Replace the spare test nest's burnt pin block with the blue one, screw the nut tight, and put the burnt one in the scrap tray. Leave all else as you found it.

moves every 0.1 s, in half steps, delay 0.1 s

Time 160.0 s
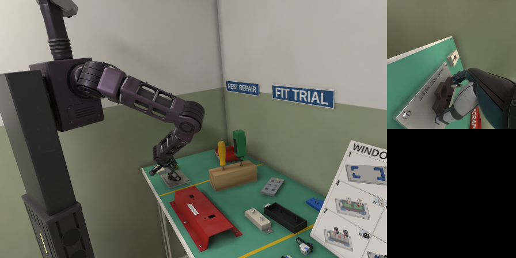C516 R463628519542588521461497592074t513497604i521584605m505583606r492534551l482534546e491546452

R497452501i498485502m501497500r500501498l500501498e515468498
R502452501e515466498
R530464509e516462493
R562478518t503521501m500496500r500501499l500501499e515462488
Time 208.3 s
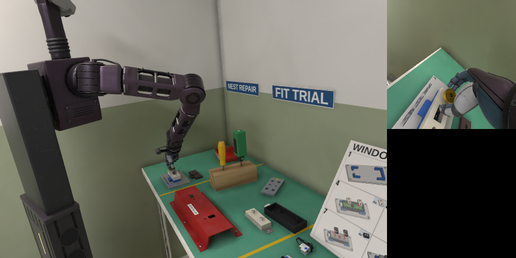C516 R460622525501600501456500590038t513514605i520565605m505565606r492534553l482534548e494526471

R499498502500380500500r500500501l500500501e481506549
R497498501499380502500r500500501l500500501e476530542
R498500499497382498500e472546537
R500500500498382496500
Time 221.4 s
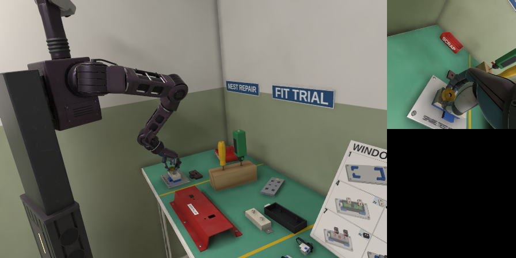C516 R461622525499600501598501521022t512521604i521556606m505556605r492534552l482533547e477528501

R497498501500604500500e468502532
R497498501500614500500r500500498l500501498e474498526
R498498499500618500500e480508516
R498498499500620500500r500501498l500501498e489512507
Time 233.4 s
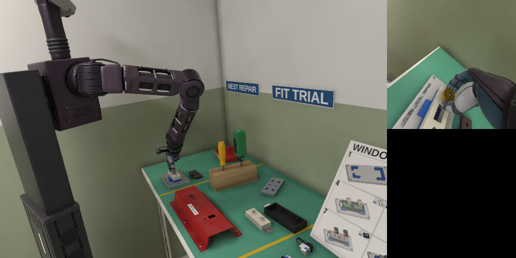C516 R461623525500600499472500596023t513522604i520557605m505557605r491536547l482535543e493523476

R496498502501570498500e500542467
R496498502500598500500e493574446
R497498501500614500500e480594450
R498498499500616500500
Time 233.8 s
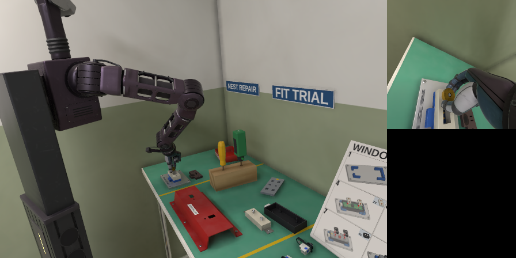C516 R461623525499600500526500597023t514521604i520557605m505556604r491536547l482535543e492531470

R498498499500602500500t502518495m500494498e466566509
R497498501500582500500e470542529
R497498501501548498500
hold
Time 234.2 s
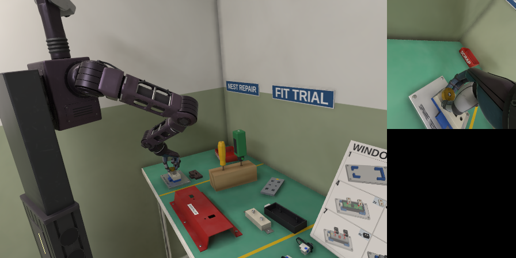C516 R460623525499600500579501561023t514522604i520558605m505557605r491536547l482535543e486545470

hold
R499498502
Rt501517495i498490498
Rt500509498i499495499m500497499
R499498502500498500500t500501500i501500500m500499500
R499498502500482500500t500498500i500502500m500502500
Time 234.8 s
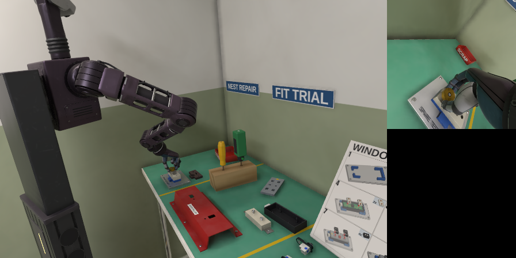C516 R460623525499600500581500558023t513521604i520558605m506557605r491536547l482535543e485546471

R499500502500456500500t500496500i500505500m500504500e518474490
R499500502500428500500t500494500i499507500m500508500r500500501l500500501
R497500501500402500500t499494500i500505500r500500503l500499503e531456462
R498498499500388500500m500504500r500499504e529456454
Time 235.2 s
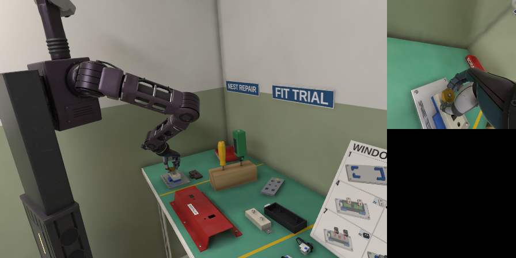C516 R461623525500600500556501583034t513516605i520563605m506563605r491536548l482535544e488542469

R498498499500384500500t500499500r500498506l501498504
R497498501500382500500
R496498502500382500500l500500502
R498498503499384502500l500500501
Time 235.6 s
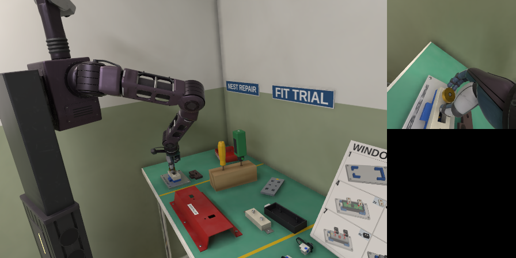C516 R460623525501600500478501597039t513514605i520565605m506565605r492534554l482533548e493532465

R499498502499384502500r500500501l500500502
R500498500499382502500e480482570
R498498499500382500500e477510552
R497500498498382499500e473532542
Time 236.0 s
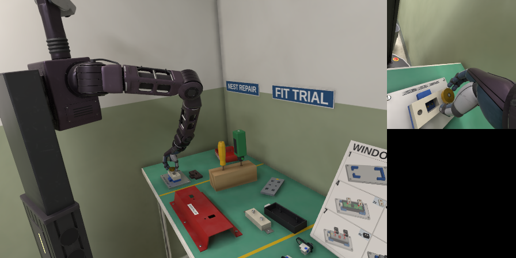C516 R461623525500600501414500551038t513514605i520565605m506565605r492534555l482533550e492524479

R497500498498380499500e468546539
R498500499498384499500e463550540
R500500500499384497500
R498500499499382497500
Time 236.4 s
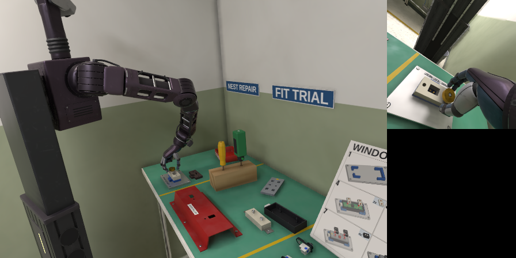C516 R461623525500600501404500472038t513514605i520565605m506565605r492534555l482533550e486531487

R497500501498382499500
R494500501498382499500
R494500501499384497500
R496498500499392497500
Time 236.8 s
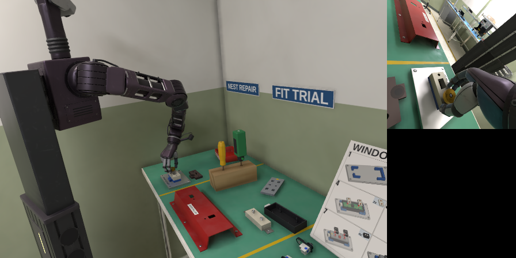C516 R461623525500600501455500411038t513514605i520565605m506565605r492534555l482533550e476533500

R497498501498408499500i499500500
R497500501500436500500
R497500501500470500500
hold
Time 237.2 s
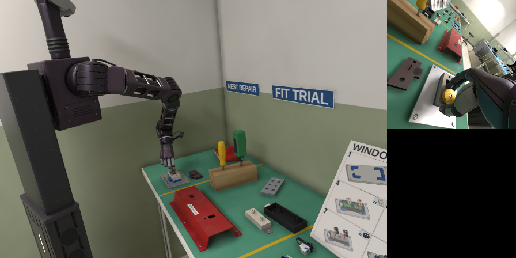C516 R461623525500600501510501400038t513514605i520565605m506565605r492534555l482533550e471530507

hold
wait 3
R497498498
hold
hold
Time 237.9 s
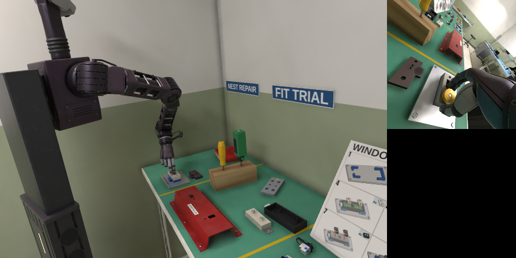C516 R461623525500600500511500401038t513514605i519565605m506565605r492534555l482533550e470530507

hold
Rt500512500i500488500m500488500
hold
Rt499511500i500489500m500489500
Rt500508498i500499499m500499499
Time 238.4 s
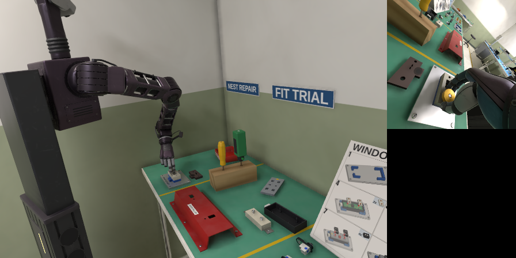C516 R461623525500600500511500401025t513520605i520557606m506558606r492534555l482533550e470530507

Rt502521493i499494497m499494496r500500498l500500498
Rt503532486i498488494m499488493l501500498
R498500499i498487495r500500498
Rt503532486i498484495m500484494r500500498l501501498
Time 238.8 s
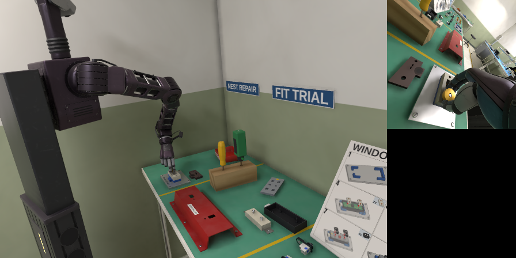C516 R461623525500600500511500401022t513522604i520556605m505557605r492534553l482533548e470530507

R498498496501512498500t503531487i498483495r500500498
R499498497500532500500r500500498l500500498
R499498497500558500500t503532486i498484495r500500498l500500498
R499500497500578500500
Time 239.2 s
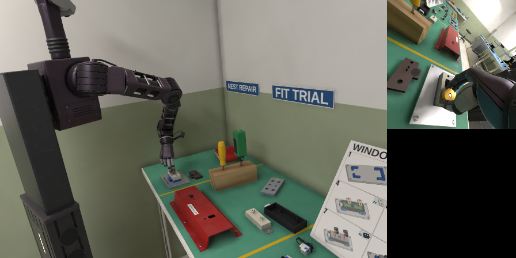C516 R461623525500600501496501400022t512522605i520555605m506557605r492534551l482533546e471531506

R498500496500590500500t505532486r500500498l500500498
R497498498500592500500
R497498498500592500500r500501498l500501498
R497500498500592500500
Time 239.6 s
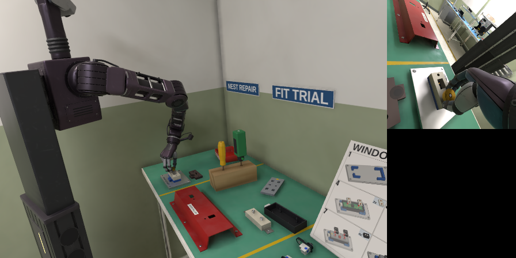C516 R461623525501600500439501421021t511522604i521555605m506557605r492534549l482533544e476533499

R497498498500594500500
R497498498500594500500t507532486r500501499l500501499
R497498498500594500500
R497498498502594501500e538488436
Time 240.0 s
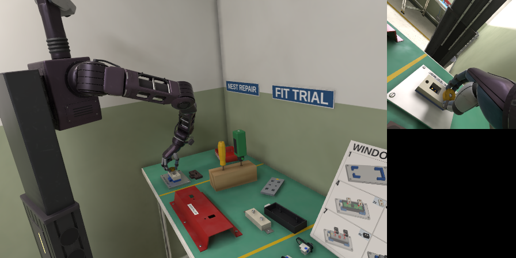C516 R461623525501600500404501473021t511522604i521555605m506557605r492535548l482535543e484534488

R497498498502594501500
R497498498500594500500
R496498500500594500500t508532486m498484493
R496498500502594501500
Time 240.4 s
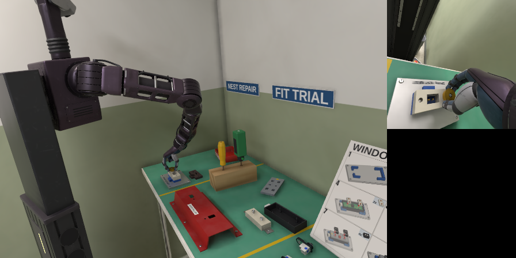C516 R460623524501600499407501537021t511522604i521555605m506557605r492536547l482535542e491531476

R496498500502586501500
R496498500500574500500
R496498500500564500500
R497498501500558500500
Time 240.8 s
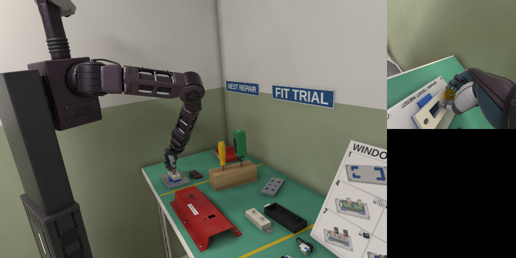C516 R460623524500600499442501581021t513523604i521555605m504557605r492536547l482535542e493525473

R497498501500556500500e498492511
R497498501500554500500i497484494
R497498501500550500500e501514487
R497498501501546498500e503522476
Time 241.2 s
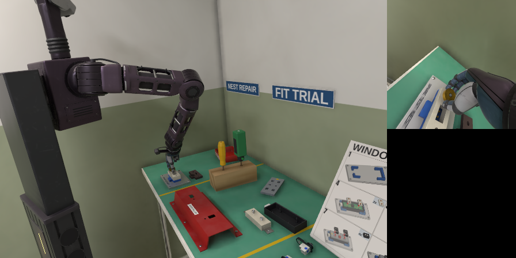C516 R460623525499600500476500597021t511523604i521555605m504557605r492536547l482535542e493523476

R498498499499542497500e502528471
R500498500498538499500t511532486i496484494
R500498500500534500500e500526474
R500498500500530500500e499530471
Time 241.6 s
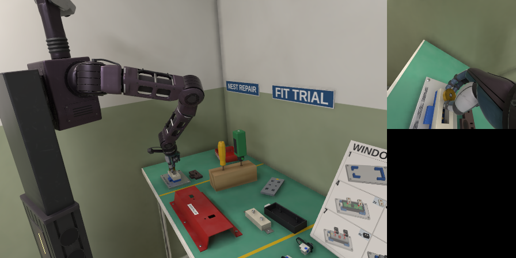C516 R460623525500600499504501600021t509523604i521555605m504557605r492536547l482535542e493528472

R500498500500522500500t513532486
R500498500500512500500
hold
hold
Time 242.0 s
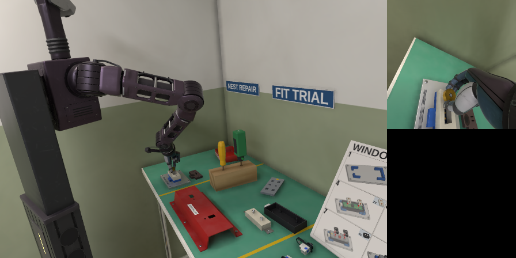C516 R460623525499600499516501599021t509523604i521555605m504557605r492536547l482535542e492532468

Rt512525491i497487496m501487495e501504491
R500496500t504509498i499496499m500495499
Rt500499500i500501500m500501500e500506488
R500494500t500497500i500503500m499503500
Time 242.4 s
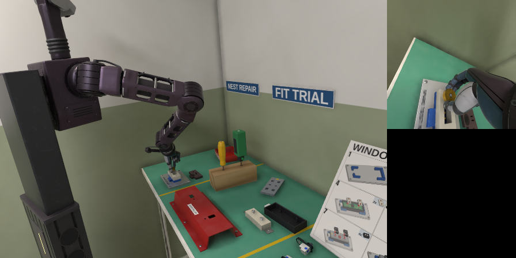C516 R460623525499600499516501599022t509522604i521556605m505558606r492536547l482535542e492533467

R500478500t501495500i500505500m499504500e504500479
R504464500502498497500t503482499i499516499m500516499r500500501l500499503e508492472
R522464499506486487500t503474500i499528499m500526500r500498505e509490463
R542472500509472478500t503473499i499527499m501525500r500499504l500498505e509486459
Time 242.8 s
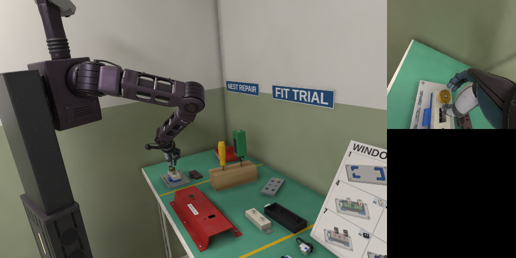C516 R461618524501600500515500599044t510511604i521567606m504569606r492536548l482535544e493533463

R558484501512462470500l500499502
R568494500512456462500m501506499r500500502l501498503e506490461
R573500501509454459500l501499502e504494467
R571504500507456459500
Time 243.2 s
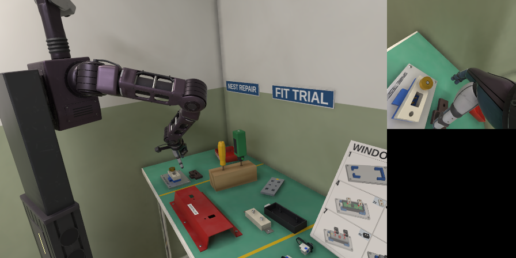C516 R474615525522597511487492599081t512490603i520590604m505589605r492534552l482532548e495530456

R561518500504462463500r500500502l500500501
R549534500501470468500
R528542501500484481500l500500501
R509540501r500500501
